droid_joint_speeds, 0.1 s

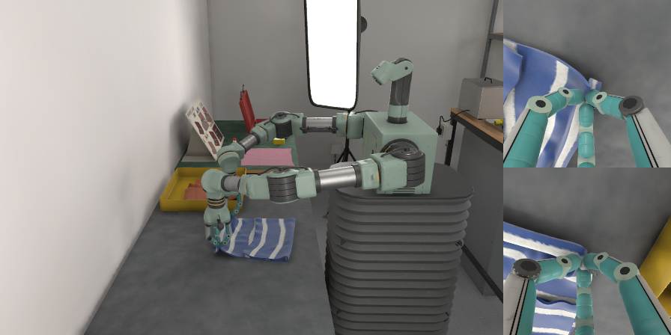R joints 90 17 -109 64 -107 85 -53, 611 -123 742, 1 0 -100, -26 -97 0, 7, tips 0 -17 144, 7 -1 146, -10 0 146. L joints 85 12 -99 53 -116 93 59, 631 104 740, 0 0 -100, 71 71 0, 4, tips 0 6 146, 8 -8 146, -10 -7 141. Torso joints 249. Base. Camera 438 1414 1542, 5 -93 -37, -100 -5 -2

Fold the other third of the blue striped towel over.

[0.08, 0.05, 0.00, 0.14, 0.00, 0.04, 0.06, 0.87, 0.000, 0.000, 0.000, 0.000, 0.000, 0.000, 0.000, 0.000, 0.000, 0.07, 0.07, 0.00, 0.17, 0.00, 0.05, 0.07, 0.92, 0.000, 0.000, 0.000, 0.000, 0.000, 0.000, 0.000, 0.000, 0.000, 0.000, 0.000, 0.000, 0.00]
